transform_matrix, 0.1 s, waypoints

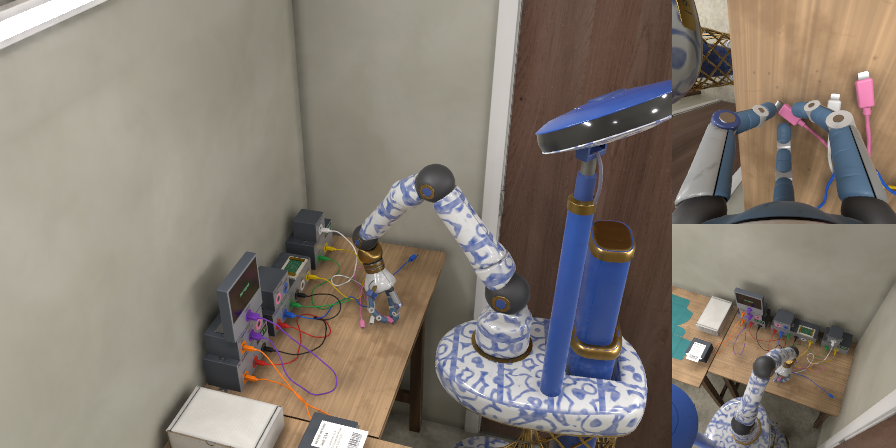R 376 -103 861, -31 21 -93, 77 -51 -38, 21, tips 0 -19 147, 17 9 147, -16 9 147. Base. Camera 140 1453 2189, 20 -82 -54, -98 -21 -4
matrix: 0.549 0.774 -0.315 0.376 0.836 -0.508 0.207 -0.103 0.001 -0.377 -0.926 0.861; gripper: 0.021; thumb: 0.000 -0.019 0.147; index: 0.017 0.009 0.147; middle: -0.016 0.009 0.147
base: 0.000 0.000 0.000

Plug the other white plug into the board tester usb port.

matrix: 0.507 0.799 -0.324 0.375 0.862 -0.469 0.192 -0.108 0.001 -0.377 -0.926 0.861; gripper: 0.020; index: 0.016 0.009 0.147; middle: -0.015 0.009 0.147
